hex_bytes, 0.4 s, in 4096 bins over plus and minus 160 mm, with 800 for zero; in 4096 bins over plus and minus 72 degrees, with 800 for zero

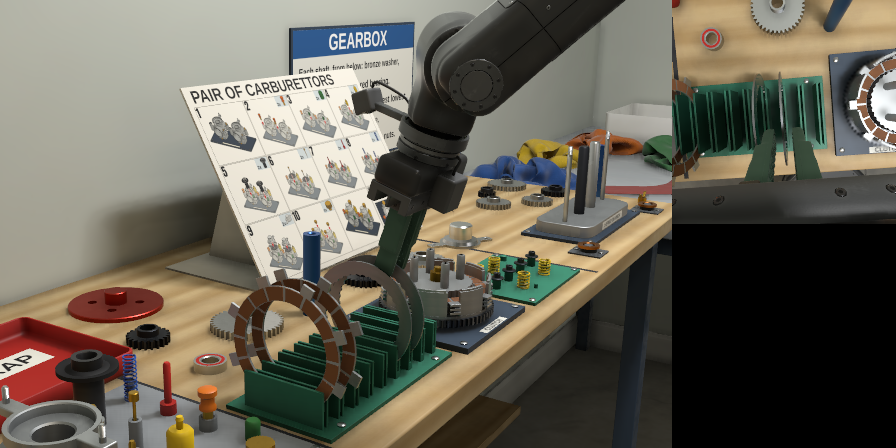R 62 276 899, -25 95 16, 55 0 84, 16. Base. Camera 394, 0 26 97, 100 -1 0

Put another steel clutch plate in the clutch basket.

7FA8048267FC7FE80EFEF800800800
